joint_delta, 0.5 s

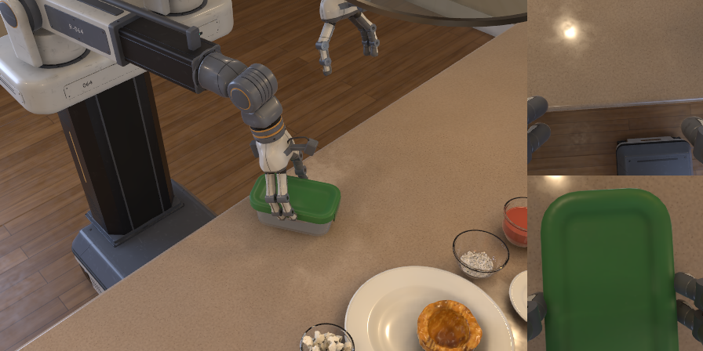R joints -10 90 176 6 -74 69, 699 -33 68, 26 14 -96, 50 -87 0, 91, tips 0 -58 145, 12 50 146, -12 50 146. L joints 11 106 46 6 -87 73, 571 249 195, 33 -4 -94, -11 -99 0, 102, tips 0 60 145, 12 -59 147, -12 -59 147. Torso joints 705. Camera 1299 -592 873, -57 46 -67, 66 75 -4

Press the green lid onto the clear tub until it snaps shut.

R500491501502503499485t500532499i500476499m500476499 L500501501500499500501i500500500m500500500 T499
